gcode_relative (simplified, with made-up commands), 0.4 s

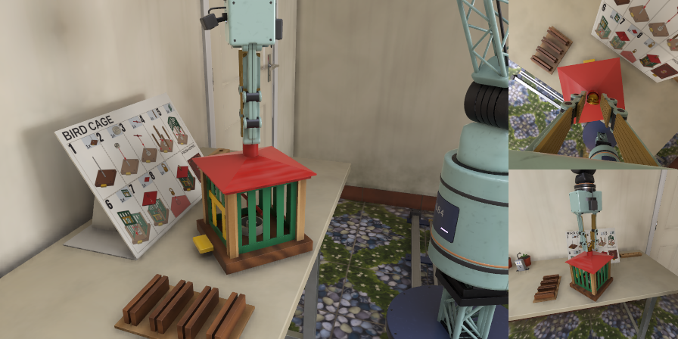R 732 261 259, 0 0 -100, 7 -100 0, 39. Base. Camera 767 1032 475, -5 -93 -37, -100 6 -1

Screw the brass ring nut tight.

G91 G1 X0.1 Y0.2 Z0.5 A0.1 B0.0 C33.9 S38.6
